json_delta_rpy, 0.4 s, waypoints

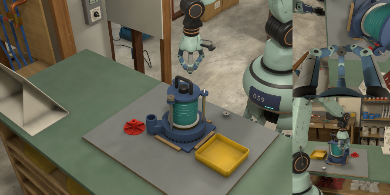R 349 -207 1068, 1 0 -100, 91 -42 1, 22, tips 0 -19 146, 17 10 146, -16 10 146. Camera 1331 508 1802, -58 -57 -58, -67 74 -6

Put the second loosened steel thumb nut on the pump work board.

{"arm": {"position": {"x": -48.0, "y": -4.9, "z": -124.7}, "rotation": {"roll": 0.2, "pitch": 0.4, "yaw": 17.8}, "grip": 0.05, "thumb": {"thumb_x": 0.0, "thumb_y": 7.7, "thumb_z": -2.7}, "index": {"index_x": -9.5, "index_y": -5.9, "index_z": -4.4}, "middle": {"middle_x": 9.5, "middle_y": -3.8, "middle_z": -4.0}}}
